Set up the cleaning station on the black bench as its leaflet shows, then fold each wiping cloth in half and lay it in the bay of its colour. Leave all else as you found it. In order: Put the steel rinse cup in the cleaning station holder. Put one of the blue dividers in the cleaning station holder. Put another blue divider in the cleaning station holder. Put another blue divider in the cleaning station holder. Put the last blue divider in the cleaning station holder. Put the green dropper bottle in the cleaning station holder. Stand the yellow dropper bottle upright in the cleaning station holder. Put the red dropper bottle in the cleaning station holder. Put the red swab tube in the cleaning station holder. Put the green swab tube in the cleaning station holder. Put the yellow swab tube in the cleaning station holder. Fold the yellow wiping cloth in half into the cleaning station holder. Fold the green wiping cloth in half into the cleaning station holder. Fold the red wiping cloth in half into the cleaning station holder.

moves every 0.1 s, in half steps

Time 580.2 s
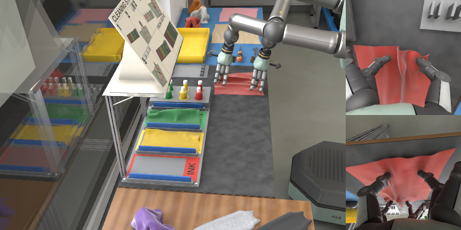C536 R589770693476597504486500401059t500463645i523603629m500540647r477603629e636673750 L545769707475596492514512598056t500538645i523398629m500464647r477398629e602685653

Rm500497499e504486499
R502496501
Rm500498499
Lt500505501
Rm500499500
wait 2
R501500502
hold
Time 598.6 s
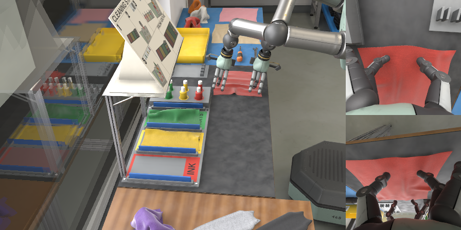C536 R588769689477597510482505402060t500460645i523602629m500538647r477602630e639661736 L543767699477597508518497598060t500540645i523397629m500462647r477397629e599679634

R505498516496500501500 L505498512498500501500
R504498520t500505500m500495500 L505500512t500495500m500505500
R504500520496498501500t500505500m500495500 L503500511496498501500t500495500m500506500
R505502518t500502500m500499500 L503500511t500498500m500502499
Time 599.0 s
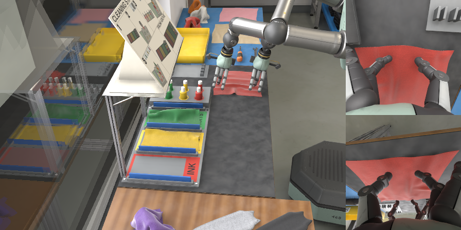C536 R589769693477597507482502402049t500466645i523602629m500533647r477602630e640661742 L544767702476597505518499598049t500535645i523397629m500468647r477397629e599679637

R504506516t500504499i500499501m500494499r500499500 L505504510t500496499i500501501m500507498r500501501
R503508511498500499500t500502500i500501500m500498500r500501499 L505508504t500498500i500500499m500502500r500501500
R501508504t500503499i500500501m500497499r500501499 L504508501t500498500m500502500
R501506502t500506499i500497503m500493499r500501499 L502506501t500495499i500501501m500506499r500501501
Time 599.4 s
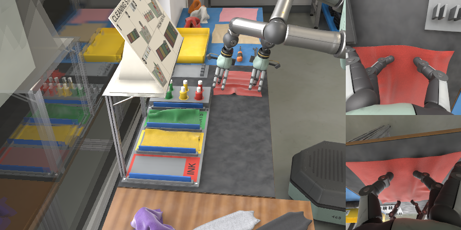C536 R589771695477597505483501402043t500468645i523603629m500529646r477600631e640662745 L544769703476597505517499598042t500532645i523400631m500472646r477400632e599680639

R502504501t500501500i500499500m500499500r500503497 Lt500499500i500498498m500499500r500498498
Ri500501499m500501501 L502500501i500496496r500496496
Rm500503501
Ri500504497 Li500497498
